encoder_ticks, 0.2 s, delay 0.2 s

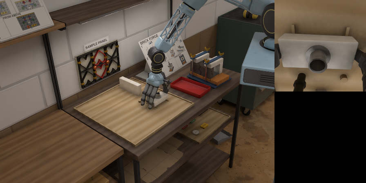R joints 45 81 36 93 -79 36 -32, 677 -194 43, 0 0 -100, 34 94 0, 121, tips 0 -77 176, 30 95 176, 0 67 178, -30 95 176. Torso joints 861. Base. Camera 59 1307 1052, 38 -77 -51, -91 -42 -5
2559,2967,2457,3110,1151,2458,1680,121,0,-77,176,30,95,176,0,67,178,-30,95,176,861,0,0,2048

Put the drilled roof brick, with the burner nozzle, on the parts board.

2556,2966,2455,3109,1149,2459,1684,123,0,-78,176,30,95,176,0,68,179,-30,95,176,861,0,0,2048
